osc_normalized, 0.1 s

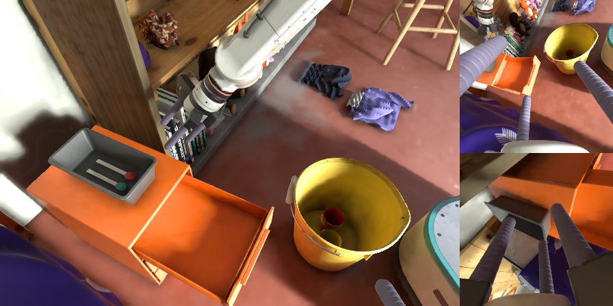R 775 -503 424, 65 -8 -76, -76 -6 -64, 66. L 569 -21 558, -16 -88 -45, -93 29 -23, 116. Camera 744 -20 940, -13 -60 -79, -97 24 -3

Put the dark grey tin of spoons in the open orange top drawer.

[0.123, -0.028, 0.006, 0.027, -0.043, -0.105, -0.07, 0.000, 0.000, 0.000, 0.000, 0.000, 0.000, -1.00]
